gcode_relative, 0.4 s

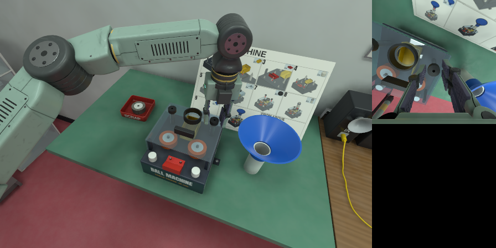R 511 -538 147, 0 0 -100, -4 -100 0, 36. Base. Camera 131 -409 556, 66 -7 -75, -8 -100 3

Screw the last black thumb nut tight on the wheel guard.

G91 G1 X-0.1 Y0.0 Z-0.9 A0.0 B-0.1 C37.7 S23.3
